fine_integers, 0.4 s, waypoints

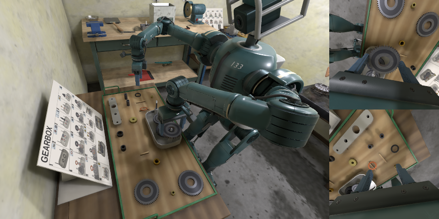R 444 -267 170, 0 0 -100, -42 -91 0, 66. L 406 119 167, 0 0 -100, 100 7 0, 83. Base. Camera 622 505 676, -31 -67 -68, -93 36 7
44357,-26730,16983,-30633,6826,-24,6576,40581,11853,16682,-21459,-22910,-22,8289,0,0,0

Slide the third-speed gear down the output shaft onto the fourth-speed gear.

44337,-26752,16970,-30627,6823,-19,6576,39145,-4262,15096,-22155,-22229,58,7290,-12,9,-1
